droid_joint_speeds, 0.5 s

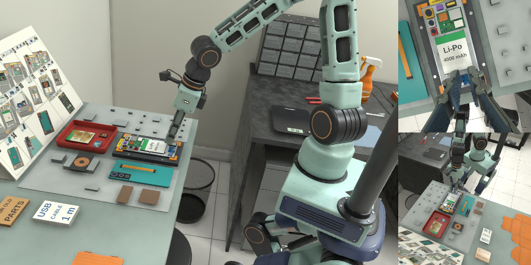R joints 42 21 65 125 -34 35 25, 452 122 881, 24 9 -97, 36 -93 0, 15. Torso joints 253. Base. Camera 52 847 1444, 33 -77 -55, -88 -46 11

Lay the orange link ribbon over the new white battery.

[-0.75, 0.00, -0.28, -0.04, -0.32, -0.10, 0.75, 0.89, 0.000, 0.000, 0.000, 0.000]
